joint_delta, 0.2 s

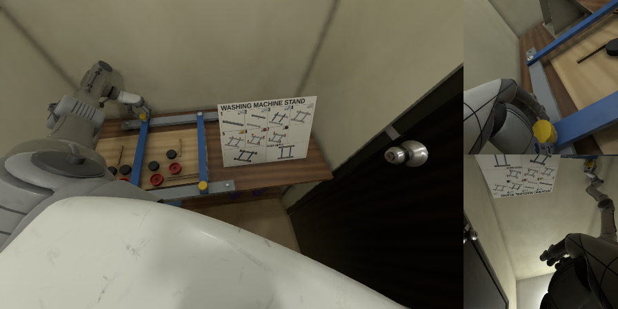R joints -59 13 -19 94 -10 101 -120, 80 -290 192, 44 -35 82, 52 85 9, 104, tips 9 -10 133, 25 112 135, 7 113 135, -11 113 131. L joints 30 59 -4 34 91 -84 -92, 522 709 82, 0 1 -100, -61 79 1, 28, tips 15 -28 134, 26 -71 135, 6 -73 135, -11 -47 60. Torso joints 854. Base. Camera 114 28 718, 49 20 -85, 38 -93 0

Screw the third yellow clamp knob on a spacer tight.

Rt500500500i500500500m500500500r500500500 L503500499497498501502487t500497499i499501500m500502500r500500500
